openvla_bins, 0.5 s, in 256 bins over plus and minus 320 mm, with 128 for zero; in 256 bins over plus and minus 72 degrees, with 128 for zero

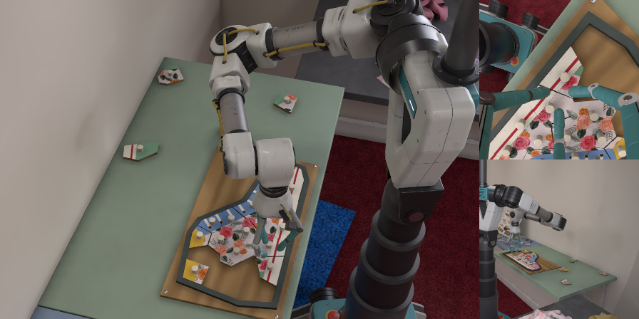R 68 197 1664, -1 68 73, -100 -6 5, 29, tips 0 -21 199, 18 11 200, -18 10 200. Base. Camera 1420, 1 -68 -73

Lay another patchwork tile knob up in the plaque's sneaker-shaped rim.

124 89 162 127 156 158 43 128 128 128 128 128 128 128 128 128 128 128 128
